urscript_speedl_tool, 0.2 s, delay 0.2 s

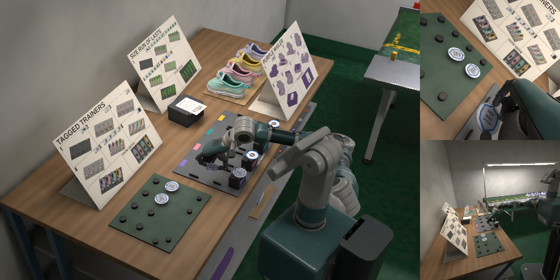R 15 1200 1258, 0 100 1, -96 0 29, 26, tips 16 18 107, 16 76 108, 6 43 72, -9 40 64, -21 39 58. Base. Camera 2115, 0 65 76, 100 0 0

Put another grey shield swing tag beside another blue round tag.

speedl(in_tool([-0.185, -0.144, 0.003, 0.02, 0.00, 0.14]), a=5)
rq_move(187)
set_thumb([0.000, 0.000, 0.000])
set_index([0.000, 0.000, 0.000])
set_middle([0.000, 0.000, 0.000])
set_ring([0.000, 0.000, 0.000])
set_little([0.000, 0.000, 0.000])
set_base([0.000, 0.000, 0.00])
